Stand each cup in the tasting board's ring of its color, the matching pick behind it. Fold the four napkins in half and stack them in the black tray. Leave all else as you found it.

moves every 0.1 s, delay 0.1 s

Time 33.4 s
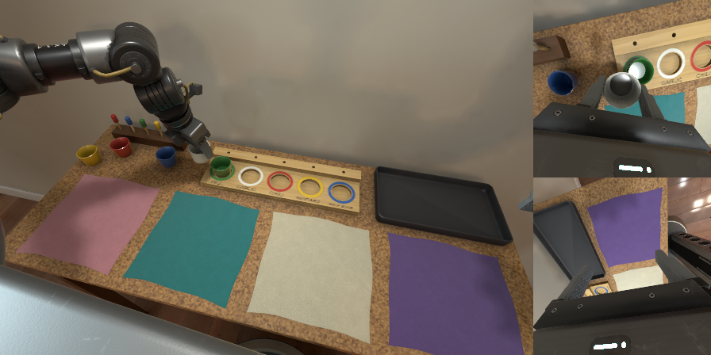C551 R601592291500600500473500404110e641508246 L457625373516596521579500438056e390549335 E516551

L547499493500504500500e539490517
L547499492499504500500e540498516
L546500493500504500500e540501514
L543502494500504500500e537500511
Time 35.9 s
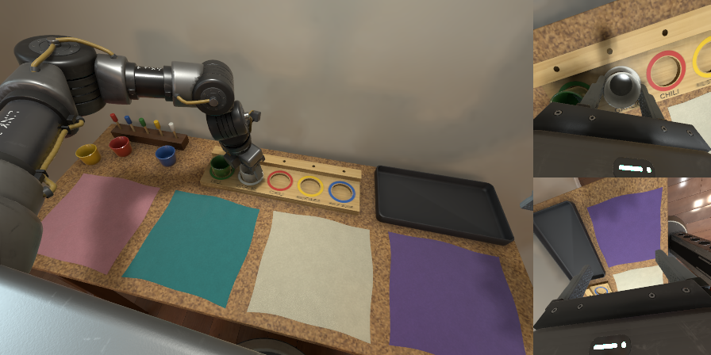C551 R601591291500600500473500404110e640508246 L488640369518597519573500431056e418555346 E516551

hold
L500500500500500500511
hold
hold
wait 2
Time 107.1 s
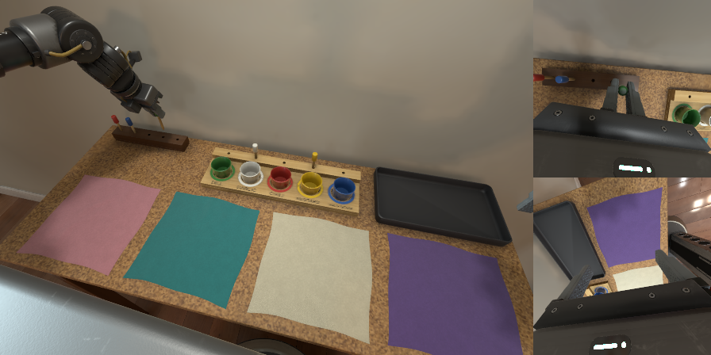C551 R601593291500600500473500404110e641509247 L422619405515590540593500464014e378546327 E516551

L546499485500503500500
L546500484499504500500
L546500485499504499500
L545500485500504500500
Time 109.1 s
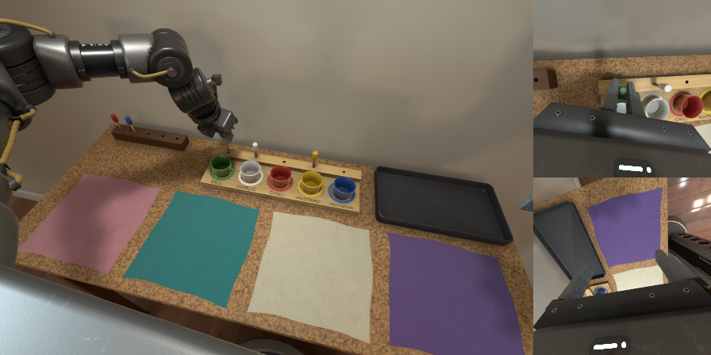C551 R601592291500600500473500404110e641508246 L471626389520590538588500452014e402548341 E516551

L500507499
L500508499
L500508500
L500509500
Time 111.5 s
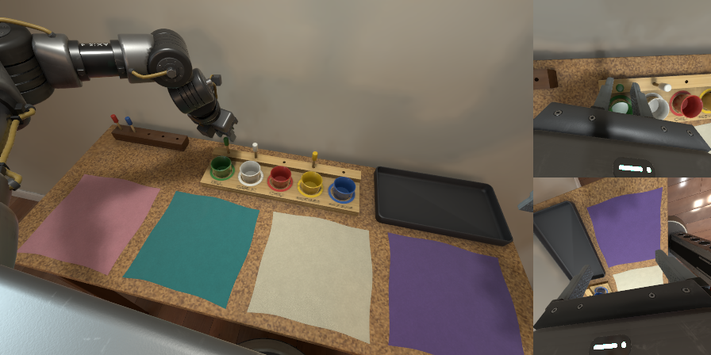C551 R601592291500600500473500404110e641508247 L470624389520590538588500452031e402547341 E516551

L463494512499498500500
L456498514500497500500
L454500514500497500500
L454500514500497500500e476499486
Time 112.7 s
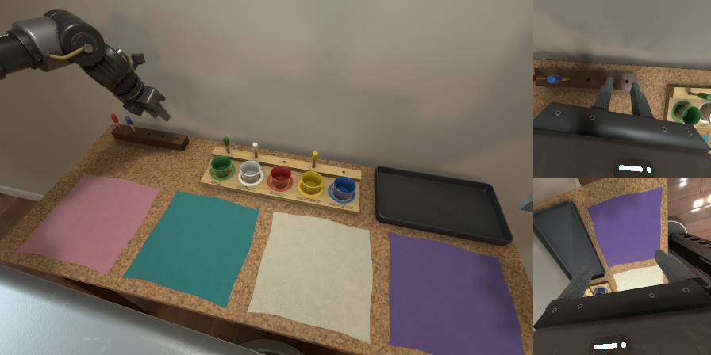C551 R601592291500600500472500404110e641508246 L420620405516590539593500462031e377546326 E516551

L453500515500497500500
L454501514500497501500
L459503513500497501500
L466506511
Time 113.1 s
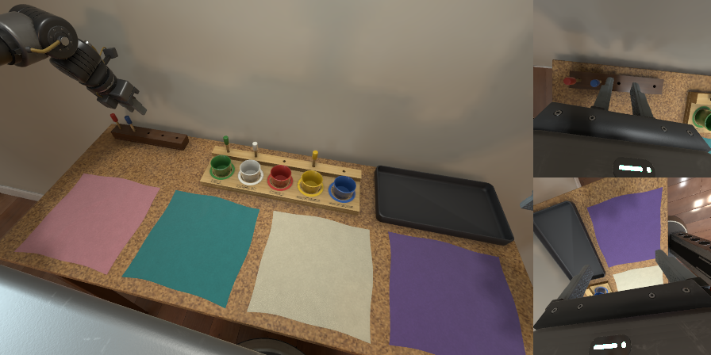C551 R601591291500600500473500404110e641508246 L401620411515591540594500466031e376546325 E516551

L480513506501498500500
L492519502
L499524500
L500523500
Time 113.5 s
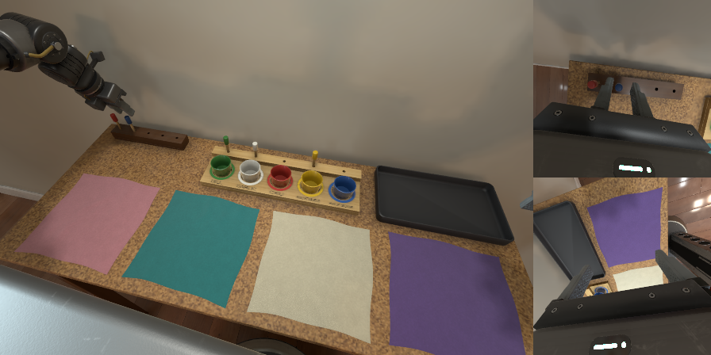C551 R601591291500600500473500404110e640508246 L391624414514590540595500468031e376549326 E516551

L500520500
L501515500
L501508500
hold
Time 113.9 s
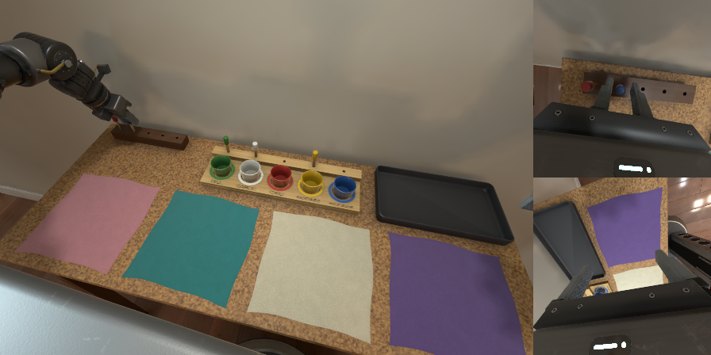C551 R601591291500600500473500404110e641508246 L391633414513590540595500469031e377553326 E516551

hold
L500500500500500500496
hold
hold
L500500499500500500496
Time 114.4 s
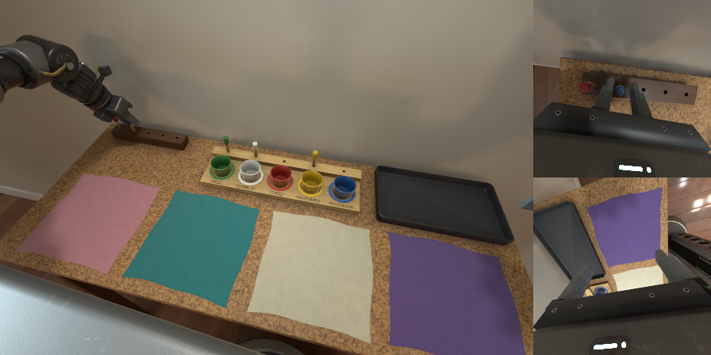C551 R601591291500600500473500404110e641508246 L391633415514590541595500469027e377554327 E516551

L500500499500500500496
L500499500500500500496
L500499500500500500496
L500500500500500500496
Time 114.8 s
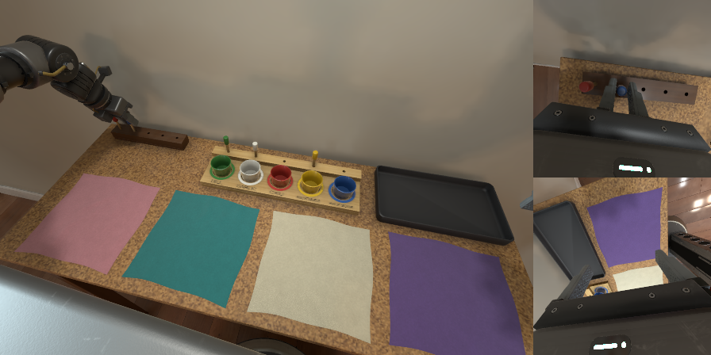C551 R601591291500600500473500404110e641508246 L391633415514590541595500469019e377554327 E516551

L500500500500500500496
L500500500500500500496
L500500500500500500496
hold
L500500500500500500496
hold
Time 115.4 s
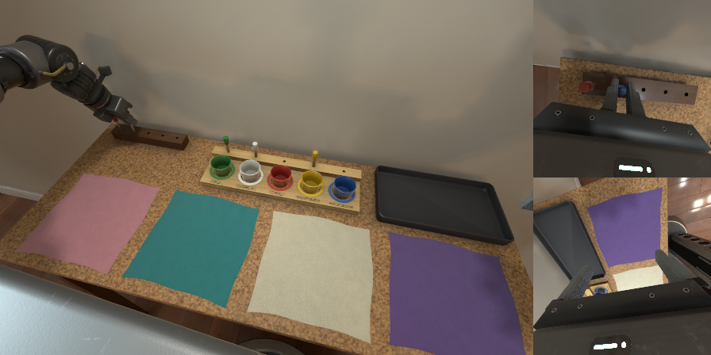C551 R601591291500600500473500404110e640508246 L391633415513590541595500469014e377554327 E516551

hold
L500495500e500494500
L500490500
L500485500
L500482499
L500479499
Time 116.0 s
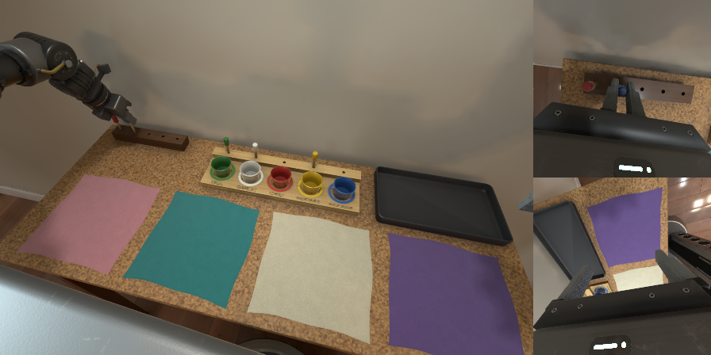C551 R601592291500600500473500404110e641508246 L391631415514590541595500469014e377552326 E516551

L502477499
L507475496
L515472493
L526474487
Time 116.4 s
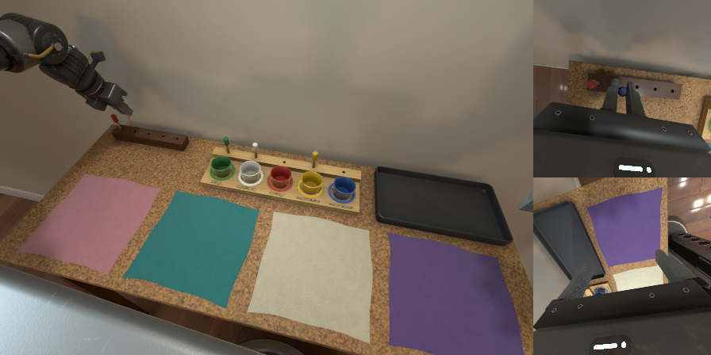C551 R601592291500600500473500404110e641508246 L392622414514590541595500469014e376548325 E516551

L535477482
L540478479e496488495
L540480480e500486498
L542484482499501500500e504490502
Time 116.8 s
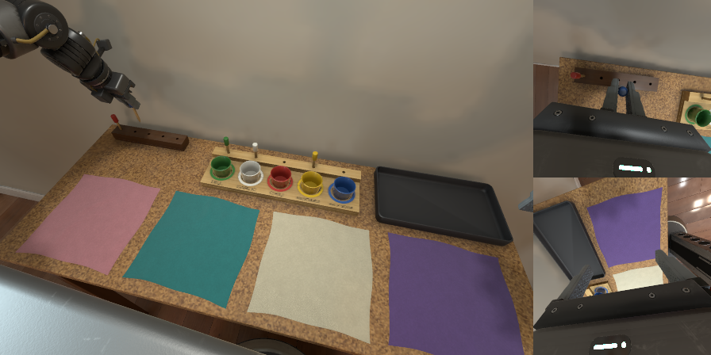C551 R601592291500600500472500404110e641508247 L405612407513590541595500469014e373543323 E516551

L544490484499503500500e509493507
L546495486499504500500
L548499488500505500500
L548500489500505500500
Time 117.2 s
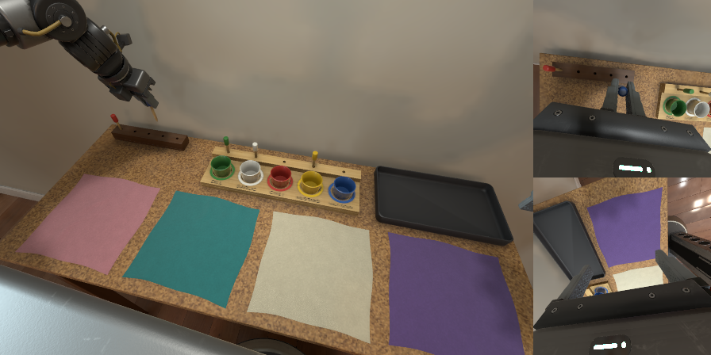C551 R601592291500600500473500404110e641508246 L422607401514591540594500466014e376540325 E516551

L549500489500505499500
L549499489500505499500
L549499488500505500500e525493516
L549500488500505500500
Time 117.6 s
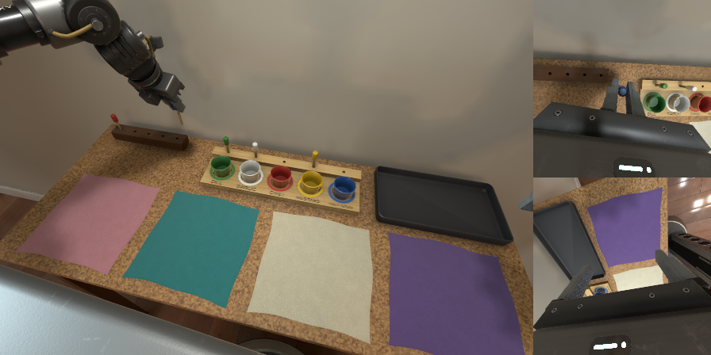C551 R601592291500600500473500404110e641508246 L442607396517590539592500460014e383539330 E516551

L548500489500504500500
L548500489499504500500
L548499489499505500500
L549500488500505500500
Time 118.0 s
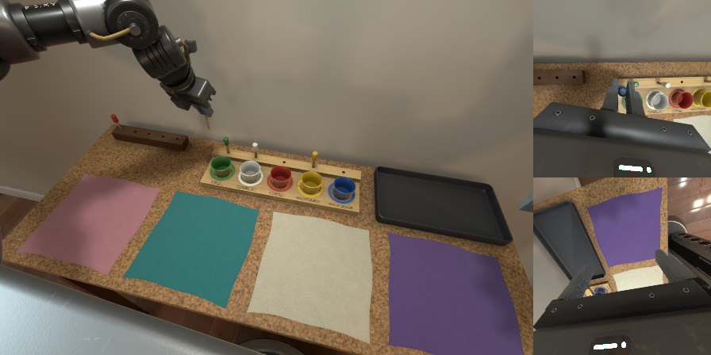C551 R601592291500600500473500404110e641508247 L461607391519591538589500454014e395538337 E516551

L548500488500505500500e535496513
L549499488500505500500e537495512
L548499489500505499500e537495510
L548499489500505499500
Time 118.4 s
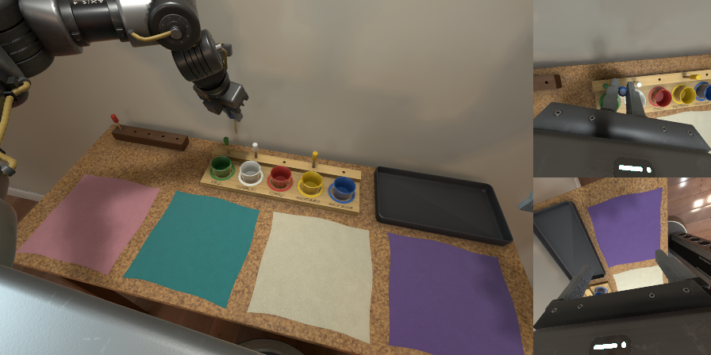C551 R601592291500600500473500404110e641508246 L479607387521591536586500449014e410536342 E516551

L548499489500505500500
L549499489500504500500
L548500488501504500500
L548500488501505500500
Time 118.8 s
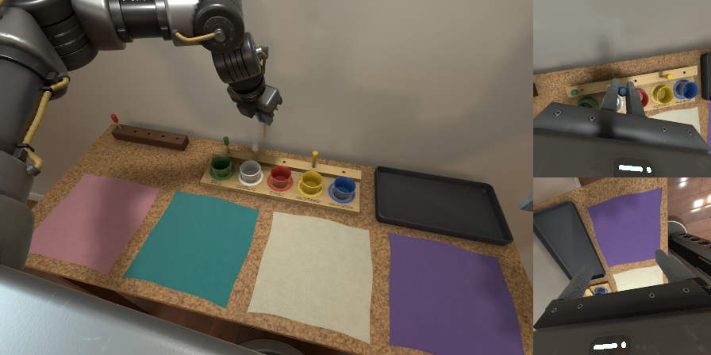C551 R601592291501600500473500404110e641508246 L501607382524591534582500443014e426535346 E516551

L548499488500505500500e541496500
L547499489500505499500
L547499489500505499500
L548500489500505500500
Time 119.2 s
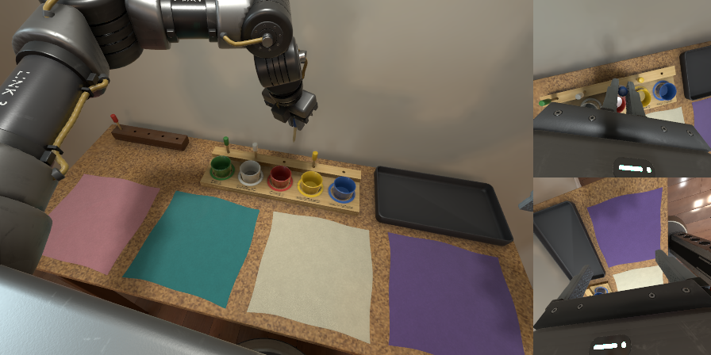C551 R601592291500600500473500404110e640508246 L520606377527591533578500437014e443534346 E516551

L549500489500504500500
L549500488500504500500
L547500488501505500500e543498488
L543502490501504500500
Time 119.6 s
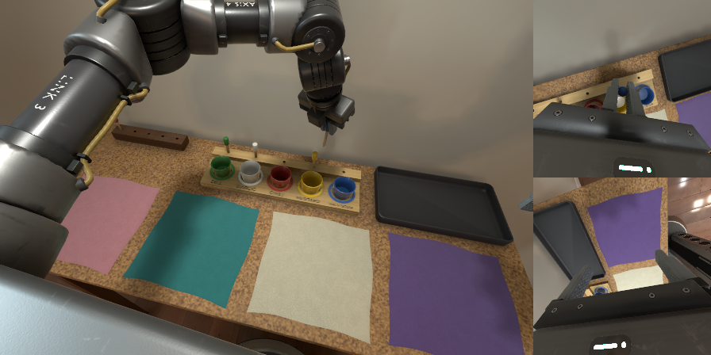C551 R601592291500600500473500404110e640508246 L540607372528591531574500433014e461535343 E516551

L536508492501504499500
L522521494
L509531498
L500536500
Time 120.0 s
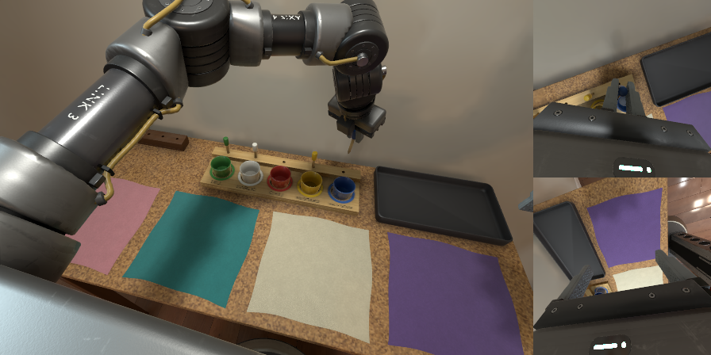C551 R601592291500600500473500404110e640508247 L554609369530591530570500429014e474538339 E516551

L499533501
L499526500500500500500
L500517499
L500509499
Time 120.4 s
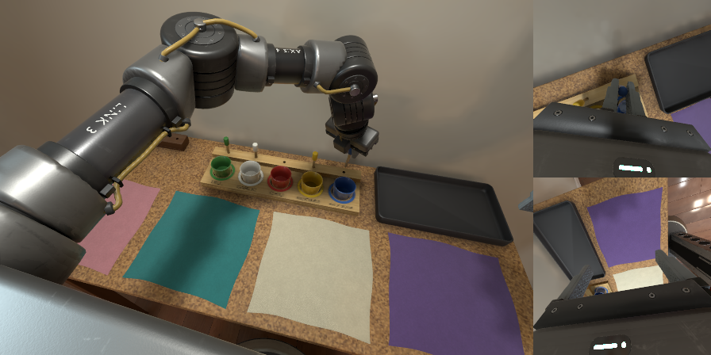C551 R601592291500600500473500404110e641508246 L555624369530590530570500429014e475547339 E516551

hold
hold
hold
hold
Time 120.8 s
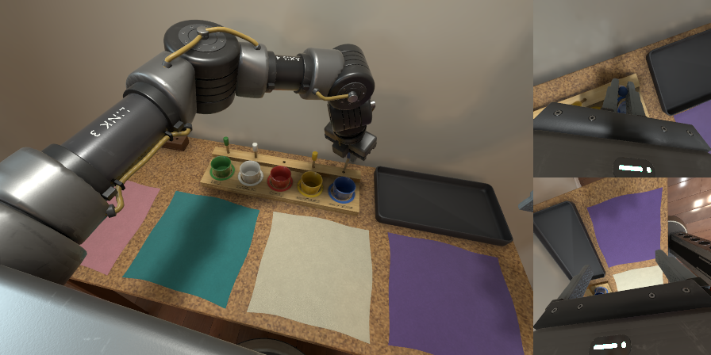C551 R601592291500600500473500404110e641508246 L555626369530590530570500429014e475549339 E516551

L500500499
L500502499
L499504499e502500500
L499507499e502501500
L500508499
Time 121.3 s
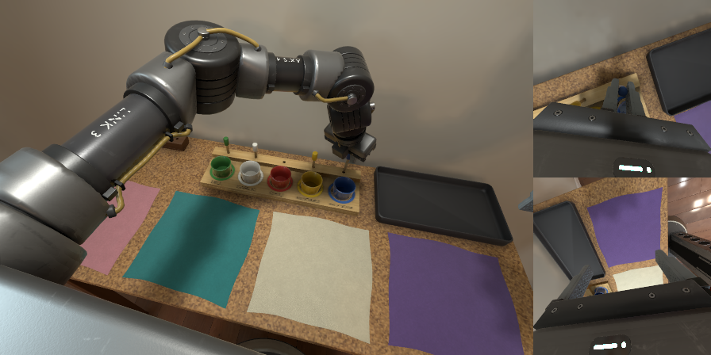C551 R601592291500600500473500404110e641508246 L555627369530590530570500429014e475549339 E516551

L500509500
L500509500
L500508500
L500507500
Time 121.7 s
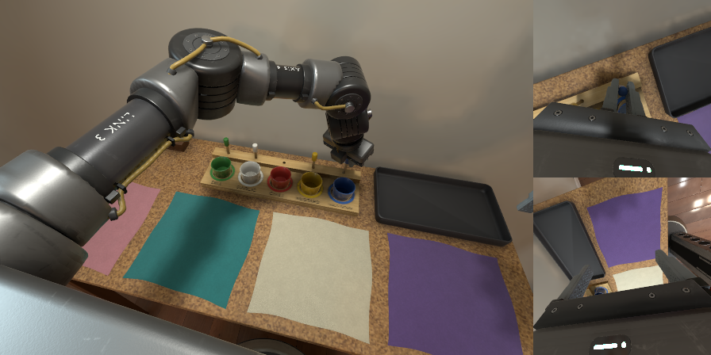C551 R601593291500600500473500404110e641509247 L555632368530590530570500429014e476551339 E516551

L499506500
hold
hold
L500500500
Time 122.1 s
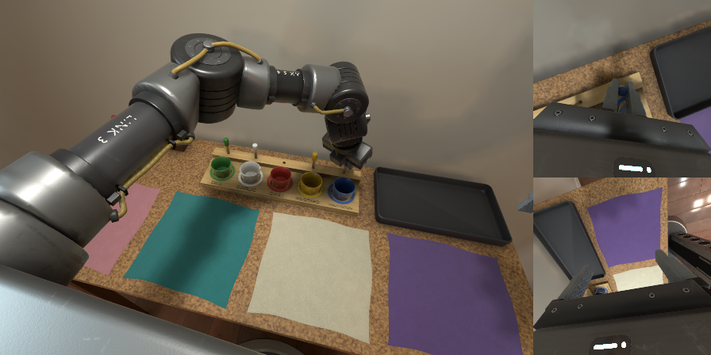C551 R601593291500600500473500404110e641509247 L555634369530590530570500429014e476553339 E516551

hold
hold
L500500500500500500517
hold
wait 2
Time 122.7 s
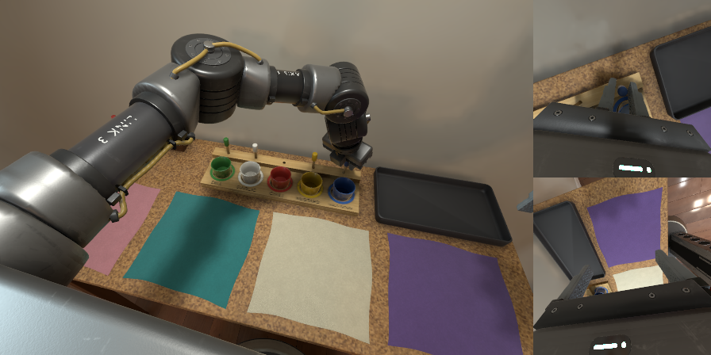C551 R601593291500600500473500404110e641509247 L555634369530590530570500429029e476553339 E516551

hold
hold
hold
hold
L500492500
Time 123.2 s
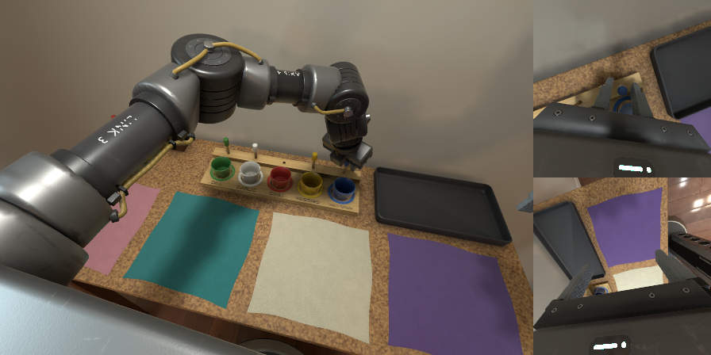C551 R601593291500600500473500404110e641509247 L555634369530590530570500429031e476553339 E516551

L500483500
L499474500
L497471500
L487476503500499500500
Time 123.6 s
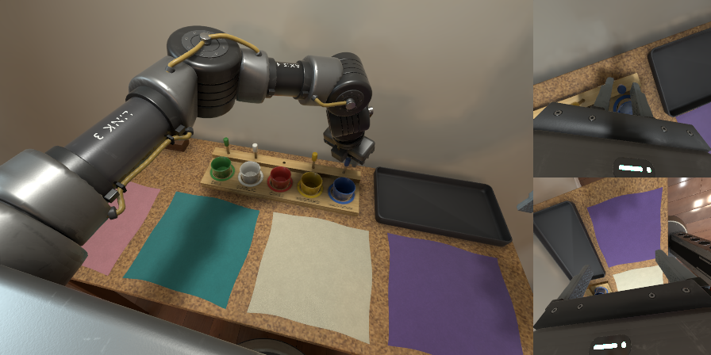C551 R601593291500600500473500404110e641509247 L555628369530590530570500429031e475550339 E516551

L475484507500498500500e477486508
L462492511500497500500e467489511
L455497512499496500500
L452500513499496500500
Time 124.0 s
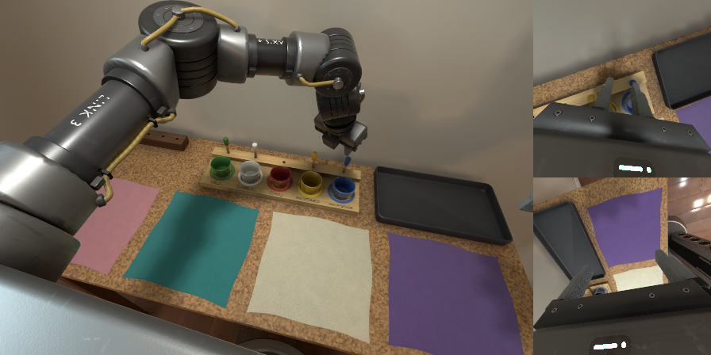C551 R601592291500600500473500404110e640508246 L546620371530590531572500430031e466543342 E516551

L453500513500497500500
L453500512500497501500
L454500512500496501500
L453500513500496500500e458499503
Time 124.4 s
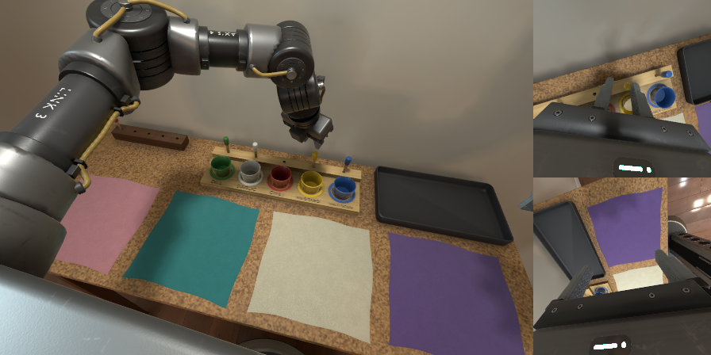C551 R601592291500600500473500404110e641508246 L529620376528590532575500434031e449543346 E516551

L452501513500496500500e458497501
L452500513499497500500e458497499
L452500513499497500500e458499497
L453500512500496500500
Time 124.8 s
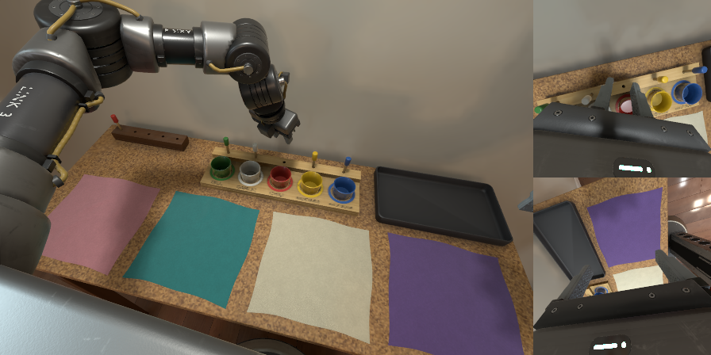C551 R601592291500600500473500404110e641508246 L508620382526590534579500438031e432543347 E516551

L453501513500496500500
L453500512500496500500
L453500512500496500500
L453500512500497500500e466498490
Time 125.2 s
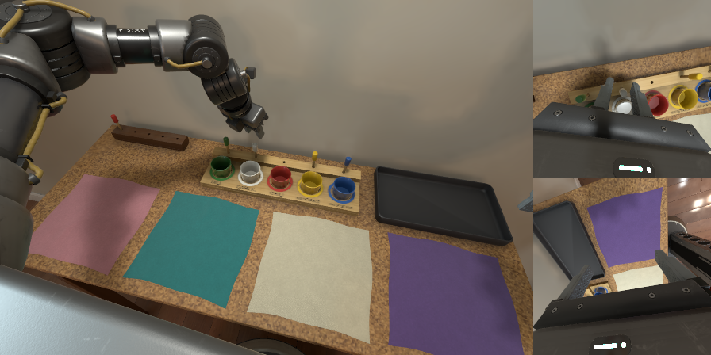C551 R601592291500600500473500404110e641508246 L491620386525590535581500442031e415543345 E516551

L453500513500497500500
L453500513500496500500
L452500513500496500500
L452500513500496501500
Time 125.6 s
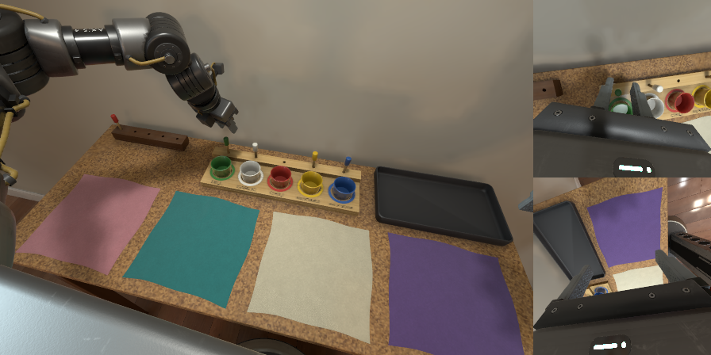C551 R601592291500600500473500404110e641508246 L472620392523590536584500446031e401543340 E516551

L452500513500496501500
L453500513500496500500e475499486
L453500512500496500500
L454500512500496500500
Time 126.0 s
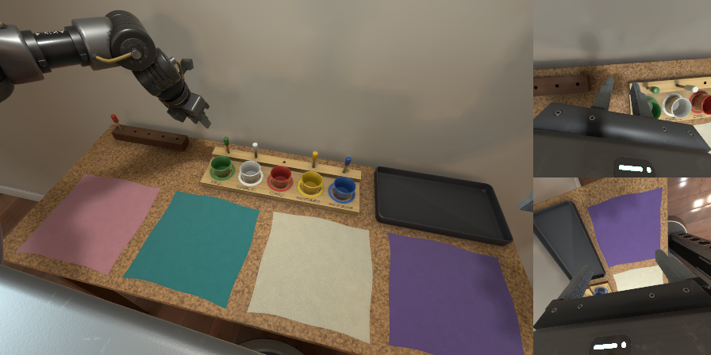C551 R601592291500600500473500404110e641508246 L450620398521591537587500451031e389544335 E516551

L453500512500496500500
L453500513500497500500
L452500513500497500500
L453500513500496500500
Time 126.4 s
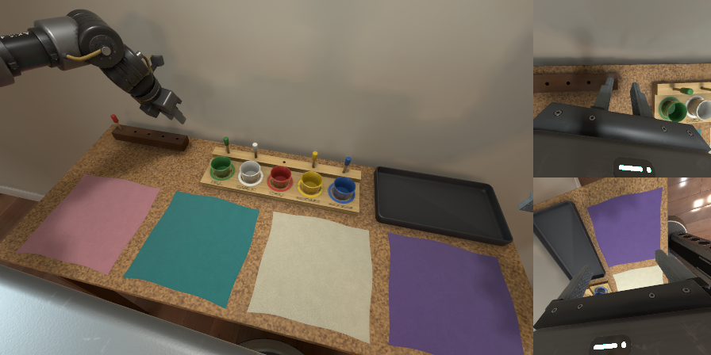C551 R601592291500600500473500404110e641508246 L431620403519591538590500455031e381545329 E516551

L452499513500496500500e489499491
L453499513501496500500e492497493
L453499513501496501500
L453500512500496501500
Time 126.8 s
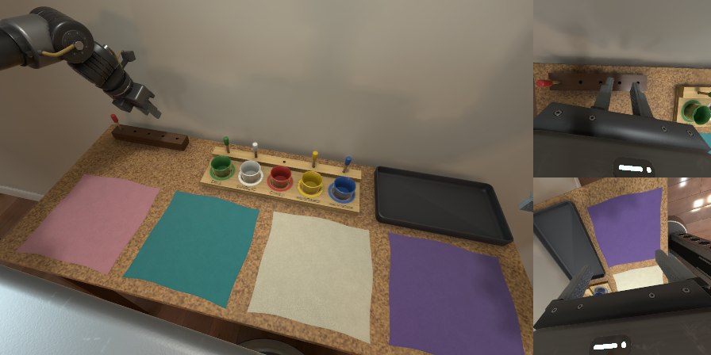C551 R601592291500600500472500404110e641508246 L412620408518590539592499460031e376545326 E516551

L453500513500496500500
L452501513500496500500
L454501512500496500500
L459502511500497501500
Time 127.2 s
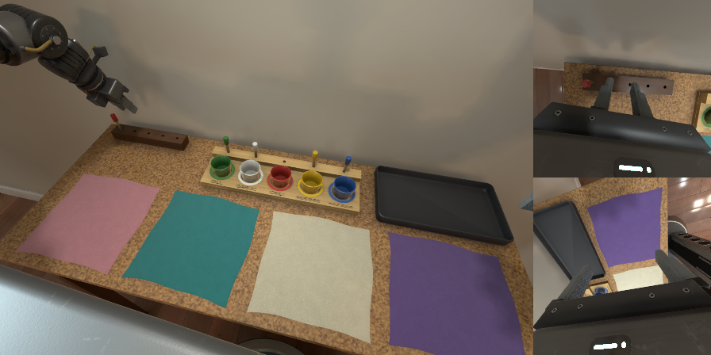C551 R601591291500600500473500404110e641508246 L395620413516591540593500464031e376546325 E516551

L466506509500497501500
L479513506
L492520503
L499523501
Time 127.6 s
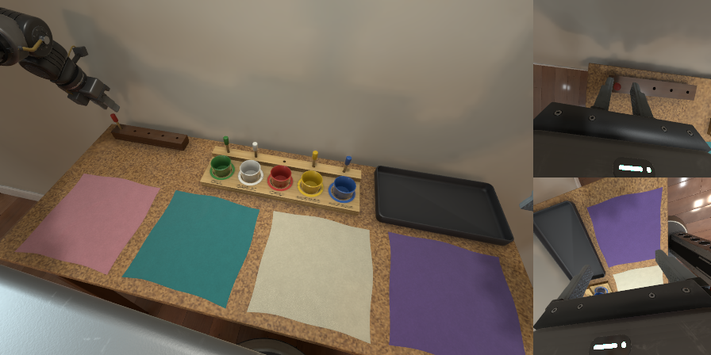C551 R601592291500600500473500404110e641508246 L379622417514591540595500468031e380548329 E516551

L500523500501500500500
L500520499
L500515499
L500508500
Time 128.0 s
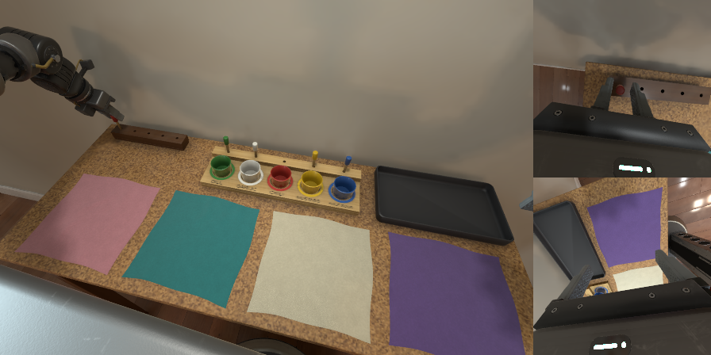C551 R601592291500600500473500404110e641508246 L379632417513591540595500468031e380553329 E516551

hold
hold
hold
L500499500500500500496
hold
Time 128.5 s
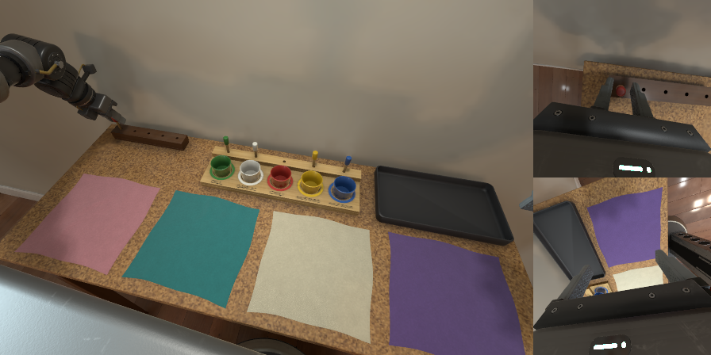C551 R601592291500600500473500404110e640508246 L379634417513590541595500468031e380555329 E516551

L500500500500500500496
hold
L500500499500500500496
hold
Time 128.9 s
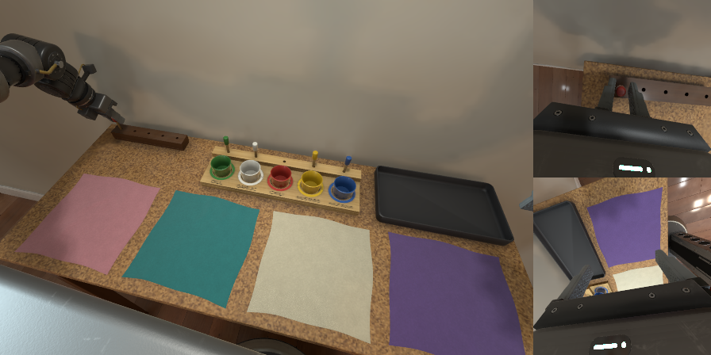C551 R601592291500600500473500404110e641508246 L379634417513590540595500468023e381555329 E516551

L500500500500500500496
hold
L500500500500500500496
hold
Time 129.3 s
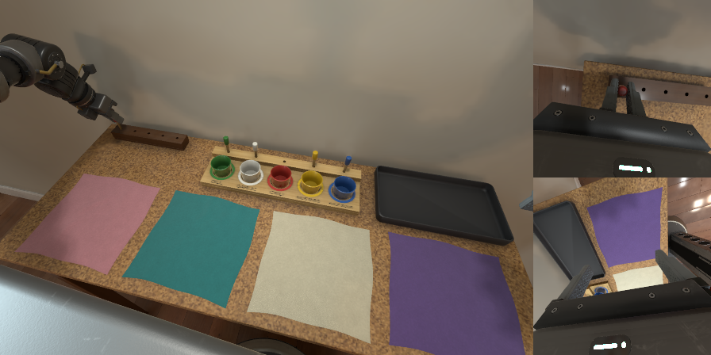C551 R601591291500600500473500404110e641508246 L379634417514590540595500468015e381555329 E516551

hold
hold
L500500500500500500496
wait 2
L500495500
L500490500
L500485499e497488498
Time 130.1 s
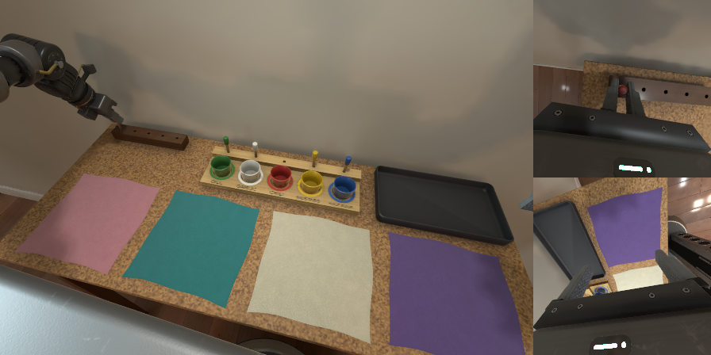C551 R601592291500600500473500404110e641508246 L379633417513590540595500468014e380554329 E516551

L500482499
L501478500
L502478500
L507475497
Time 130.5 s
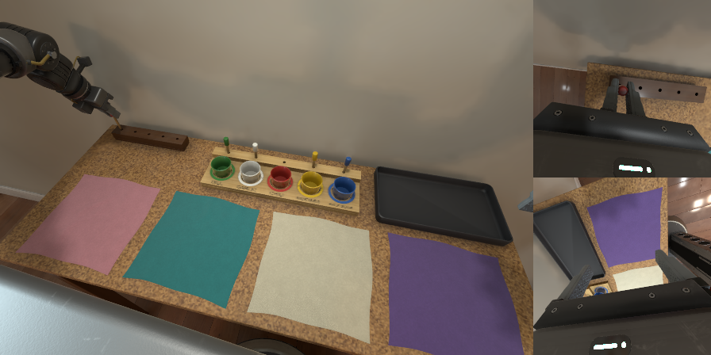C551 R601592291500600500473500404110e641508247 L379627417513590541595500468014e379550328 E516551

L515473492
L526474486
L534476482
L539478480
